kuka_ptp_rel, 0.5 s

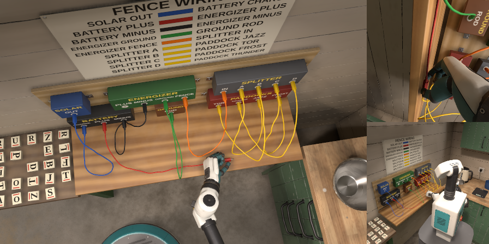R joints -22 45 99 -28 -39 17, 394 -551 9, 21 -82 -54, 97 23 3, 13, tips 13 27 124, 15 66 125, 7 43 74, -10 40 66, -22 40 59. Torso joints 429. Base. Camera 244 -339 1293, 26 -8 -96, -29 -96 0

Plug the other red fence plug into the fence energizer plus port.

PTP_REL {A1 0.40, A2 -0.26, A3 -0.19, A4 0.62, A5 -0.05, A6 -1.13}
GRIP(4.8)
SET_thumb({thumb_x -0.2, thumb_y 6.2, thumb_z -0.1})
SET_index({index_x 0.9, index_y -5.3, index_z 0.4})
